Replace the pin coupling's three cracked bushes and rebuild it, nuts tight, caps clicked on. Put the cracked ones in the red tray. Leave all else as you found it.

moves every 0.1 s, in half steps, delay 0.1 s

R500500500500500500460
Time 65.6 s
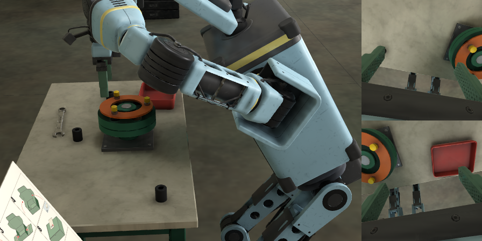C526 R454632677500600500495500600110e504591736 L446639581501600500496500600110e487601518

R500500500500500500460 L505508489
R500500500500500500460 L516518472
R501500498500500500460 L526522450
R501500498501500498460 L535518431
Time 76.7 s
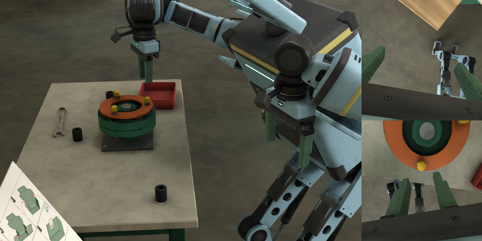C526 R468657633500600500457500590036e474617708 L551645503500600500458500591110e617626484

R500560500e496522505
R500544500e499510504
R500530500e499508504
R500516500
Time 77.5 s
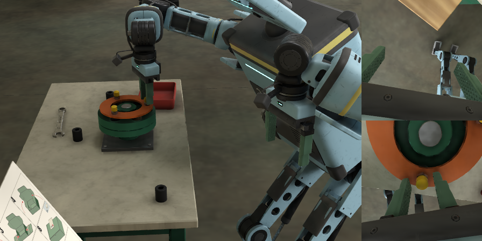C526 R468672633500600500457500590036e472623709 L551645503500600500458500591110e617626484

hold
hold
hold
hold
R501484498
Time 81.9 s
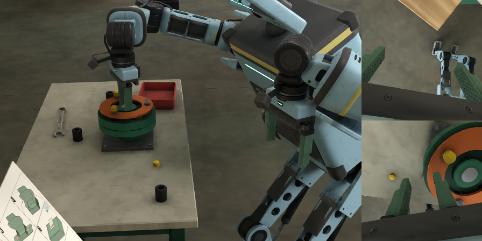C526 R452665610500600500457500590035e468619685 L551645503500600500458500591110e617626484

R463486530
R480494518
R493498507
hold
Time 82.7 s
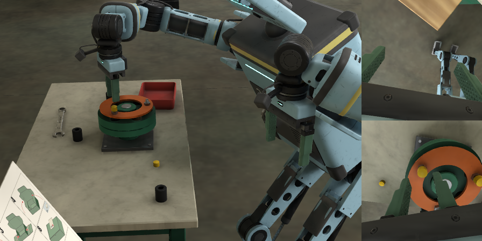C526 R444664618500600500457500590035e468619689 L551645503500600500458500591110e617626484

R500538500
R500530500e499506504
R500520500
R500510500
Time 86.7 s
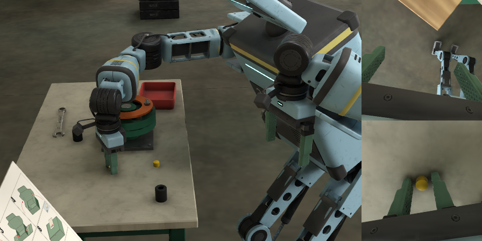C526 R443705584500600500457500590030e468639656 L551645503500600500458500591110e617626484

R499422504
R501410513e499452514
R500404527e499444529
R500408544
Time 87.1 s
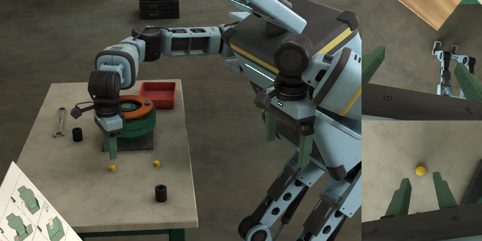C526 R443690586500600500457500590035e468632659 L551645503500600500458500591110e617626484

R498416560
R499428573
R498442585
R498452592e502474586
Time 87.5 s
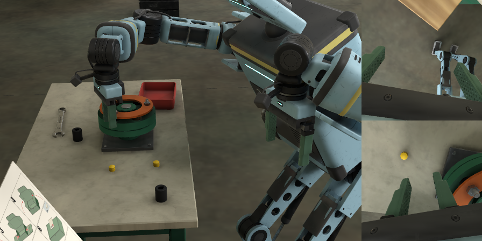C526 R443671598499600500457500590035e467623671 L551645503500600500458500591110e617626484

R497464599
R499472600
R498480602
R498488602
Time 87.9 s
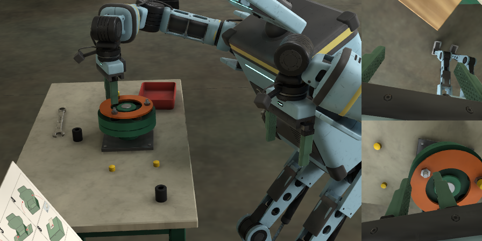C526 R443663618499600500457500590035e468619690 L551645503500600500458500591110e617626484

R499494593
R499496583e523502571
R498500568
R498502550501500498500
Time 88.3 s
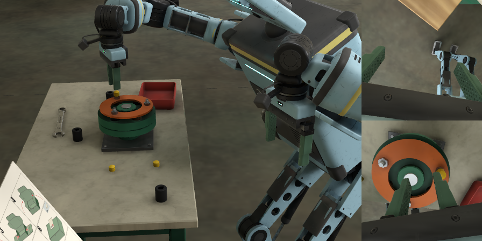C526 R443661639499600500457500590035e473621708 L551645503500600500458500591110e617626484

R500502527
hold
hold
hold
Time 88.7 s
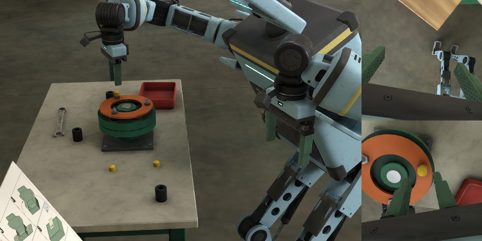C526 R443661646500600500457500590035e475622714 L551645503500600500458500591110e617626484

R499518502
R499536502
R499544502
R500538500
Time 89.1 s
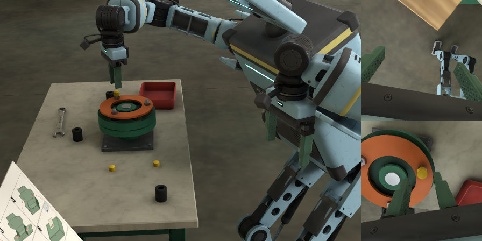C526 R443665646500600500457500590035e475623714 L551645503500600500458500591110e617626484

R500528500
R500520500
R500510500
R500504500
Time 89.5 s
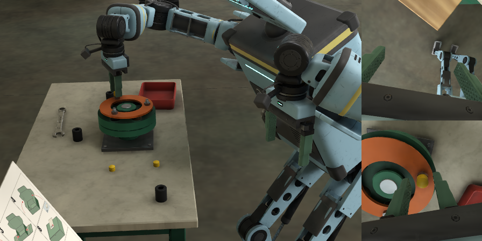C526 R443671646500600500457500590035e474626715 L551645503500600500458500591110e617626484

hold
R500500500500500500464
hold
hold
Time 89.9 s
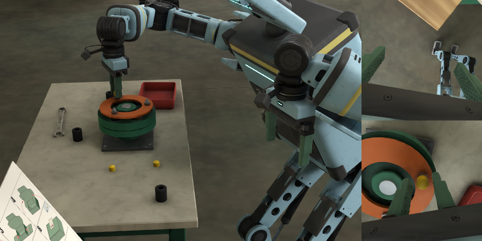C526 R443672646500600500457500590025e474626715 L551645503500600500458500591110e617626484

hold
hold
hold
hold
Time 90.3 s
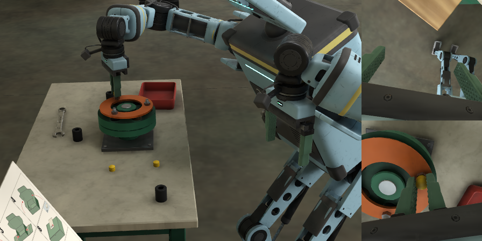C526 R443672646500600500457500590016e474626715 L551645503500600500458500591110e617626484

hold
R500484500
R497468500
R485456507
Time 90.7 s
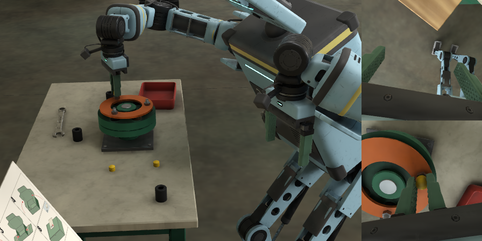C526 R443670646500600500457500590016e474626715 L551645503500600500458500591110e617626484

R470468518
R449504530e502500504
R435542539e499512504
R432566540
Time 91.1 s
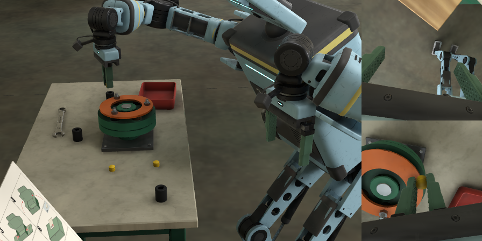C526 R435667650500600500457500590016e475624715 L551645503500600500458500591110e617626484

R437574536
R442580532
R446582530
R454582526
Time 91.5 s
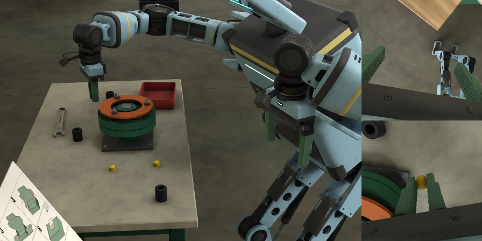C526 R422683658501600500457500590016e473631715 L551645503500600500458500591110e617626484

R463578520e494524491
R476568512
R488558506
R496546502
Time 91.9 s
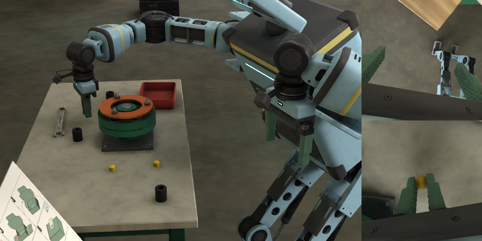C526 R415699662500600500457500590016e472636713 L551645503500600500458500591110e617625484

R499528502
R500512500
hold
R500504500
hold
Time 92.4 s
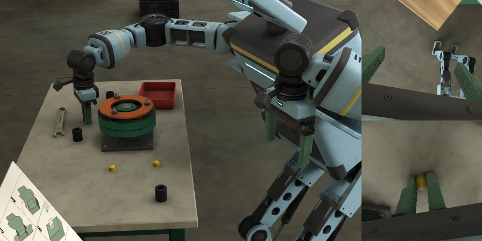C526 R414704663500600500457500590016e472639712 L551645503500600500458500591110e617626484

R500504500500500500514
hold
hold
hold
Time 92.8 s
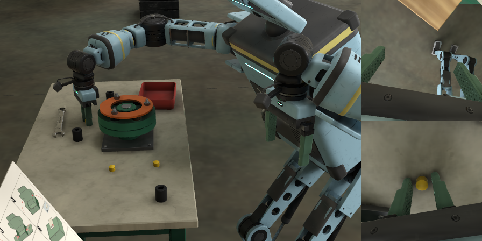C526 R414705663500600500457500590030e472640712 L551645503500600500458500591110e617626484

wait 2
R500472500
R503442500500506500503
R514420491500536500500
R530414482500568500500e506460509
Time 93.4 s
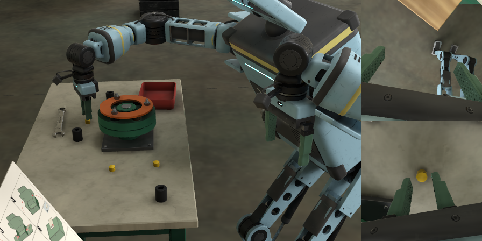C526 R415697662500600500462500592033e472637713 L551645503500600500458500591110e617626484

R543414474500584500500
R556420471500588500500
R563424464500590500500
R567432462500590500500e508464503
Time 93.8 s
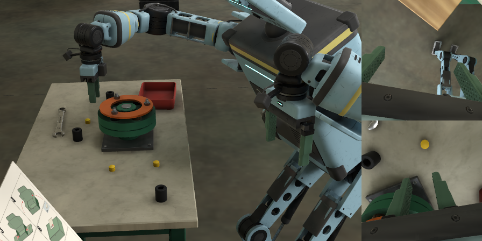C526 R425679656499600500522500598033e474630715 L551645503500600500458500591110e617626484

R565438461500584500500
R561446463500576500500
R552458469498564499500
R542468476498550499500
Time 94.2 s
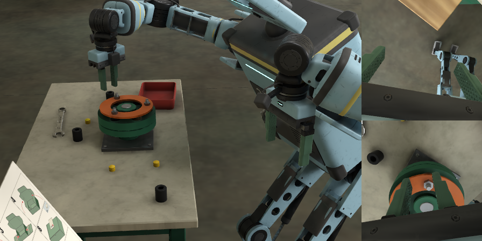C526 R439666648499600500573500569033e475623715 L551645503500600500458500591110e617626484

R524482488501530498500
R509492494501512498500
hold
hold
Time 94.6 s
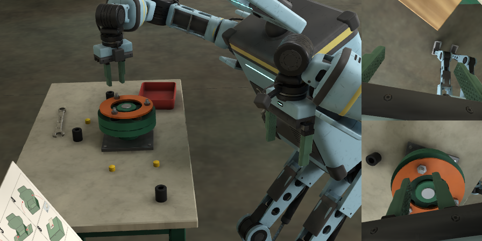C526 R443662646500600500584500554033e475621714 L551645503500600500458500591110e617626484

R499522502499504502500
R499542502499506502500
R499548502500506500500
R500542500
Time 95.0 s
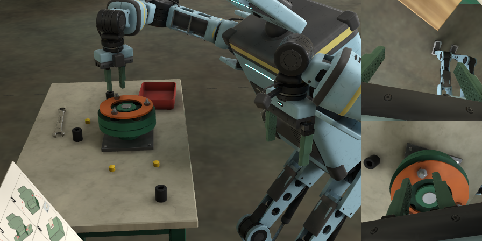C526 R443668646500600500586500551033e475623715 L551645503500600500458500591110e617626484

R500534500e500504503
R500526500e500504503
R500512500e500504503
hold
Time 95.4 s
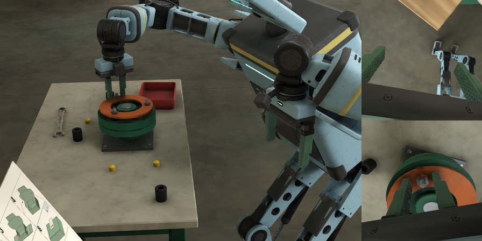C526 R443675646500600500586500550033e475625715 L551645503500600500458500591110e617626484

hold
R500500500500500500475
hold
hold
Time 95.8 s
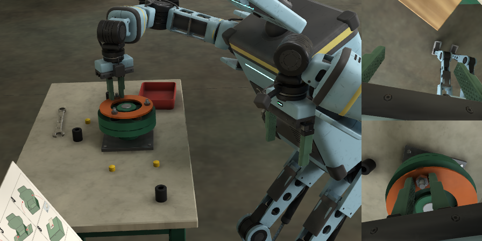C526 R443675646500600500586500550017e475625716 L551645503500600500458500591110e617626484

hold
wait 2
R498500499500454500500
R498500499500408500500
R498500499500388500500e500502500
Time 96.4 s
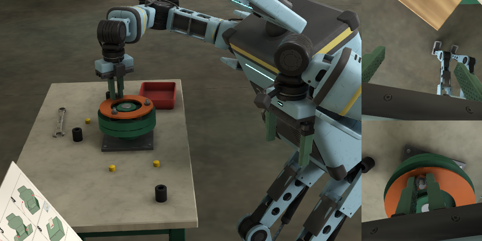C526 R443675646500600500579500561016e475626716 L551645503500600500458500591110e617626484

R498500499498386499500
R498500499498386499500
R498500499500386500500e498506499
R498500499500386500500
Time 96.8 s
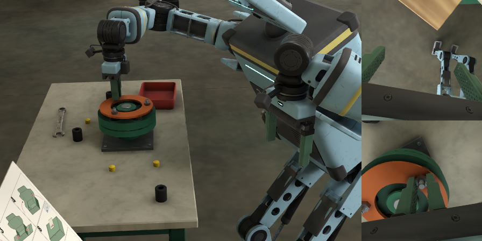C526 R443675646500600500509500600016e475627716 L551645503500600500458500591110e617626484

R498500499500386500500e500500500
R498500499500386500500
R498500499501386498500
R498500499501386498500
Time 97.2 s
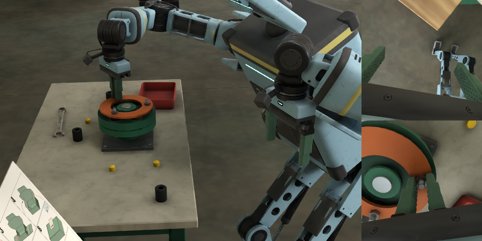C526 R443675646500600499432500574016e474628716 L551645503500600500458500591110e617626484

R498500499500386500500e500502500
R498500499500386500500
R498500499500384500500
R498500499500384500500e500502500
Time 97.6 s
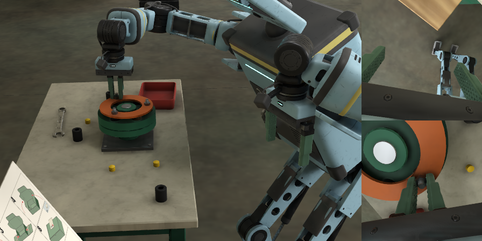C526 R443675646500600500400500499016e474629716 L551645503500600500458500591110e617626484

R498500499500386500500
R498500499501386498500
R498500499501386498500e500504497
R498500499501386498500
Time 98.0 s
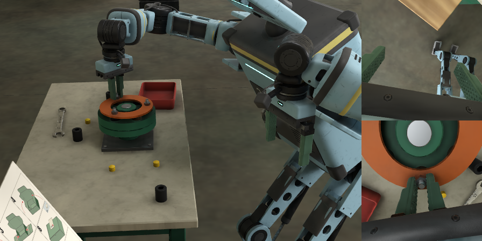C526 R443675646500600500434500425016e474630716 L551645503500600500458500591110e617626484

R498500499501386498500
R498500499501386498500e497502500
R500500500500386500500
R500500500500386500500
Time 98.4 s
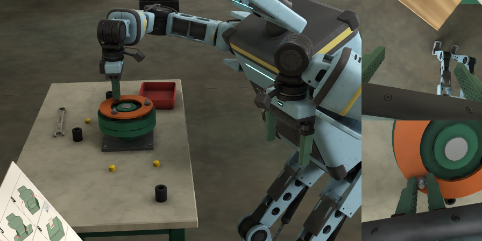C526 R443675646500600500512500401016e474631715 L551645503500600500458500591110e617626484

R500500500501394498500e498500499
R498500499500434500500
R498500499500476500500
hold
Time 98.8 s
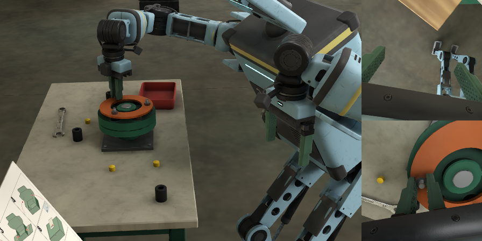C526 R443675646500600500573500432016e474631716 L551645503500600500458500591110e617626484

hold
R500500500500500500510
R500500500500500500509
hold
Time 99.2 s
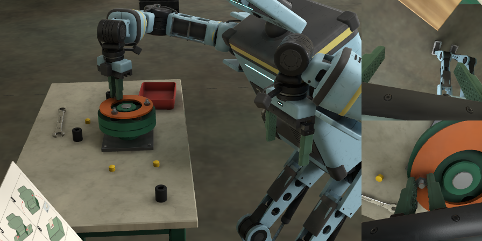C526 R443675646500600500575500433025e474631716 L551645503500600500458500591110e617626484

hold
R500500500500508500500
R500500500500544500500
R500500500500586500500
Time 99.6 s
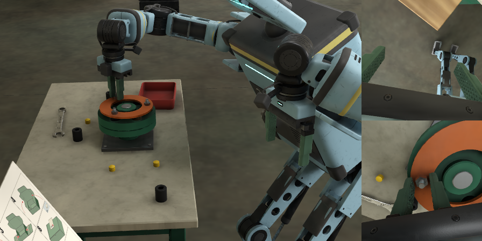C526 R443675646500600500573500432025e474631716 L551645503500600500458500591110e617626484

R500500500500606500500e498496499
R500500500500608500500
R500500500500608500500e498494499
R500500500500608500500
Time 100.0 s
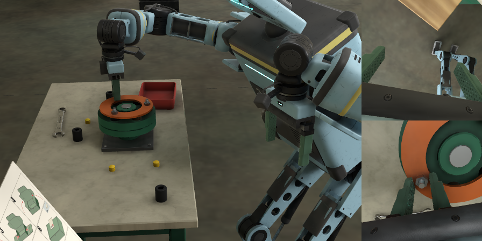C526 R443675646500600500512500401025e474631715 L551645503500600500458500591110e617626484

R500500500500608500500e498494499
R500500500500608500500
R500498500502610501500e500492500 Le500502500
R500500500502610501500
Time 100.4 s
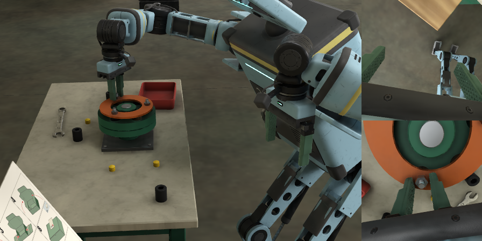C526 R443674646500600500437500422025e474630716 L551645503500600500458500591110e617625484

R500500500500608500500
R500500500499608502500e503490502
R500500500500608500500
R500498500500608500500
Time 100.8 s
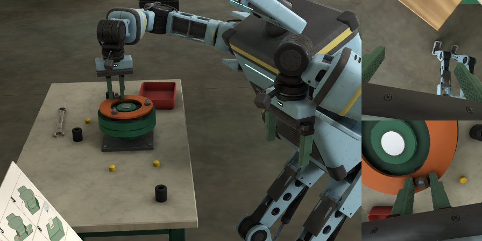C526 R443675646500600500400500492025e474629716 L551645503500600500458500591110e617626484

R500500500500608500500
R500500500500610500500e502496501
R500500500500608500500
R500500500500608500500
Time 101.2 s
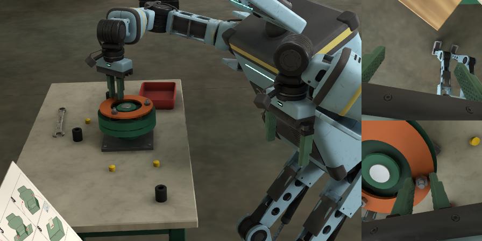C526 R443675646500600500425500567025e474628716 L551645503500600500458500591110e617626484

R500500500500608500500e502494501
R500502500500610500500
R500500500500608503500e503488502
R500500500502608501500
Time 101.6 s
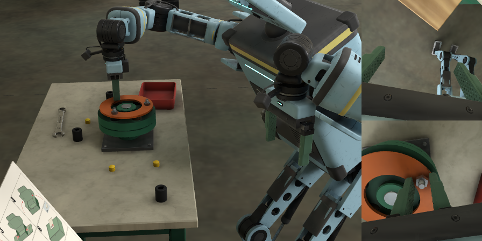C526 R443674646500600500497500600025e474627716 L551645503500600500458500591110e617626484

R500498500500608500500
R500502500500608500500
R500500500499608502500e503490502
R500500500499602502500
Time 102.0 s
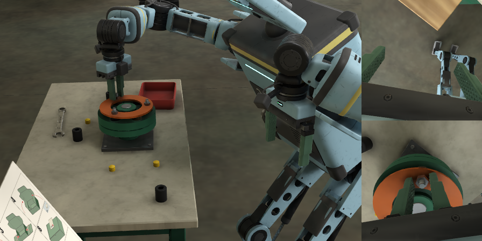C526 R443675646500600500569500572025e475626715 L551645503500600500458500591110e617626484

R500498500500564500500
R500502500500524500500
hold
hold
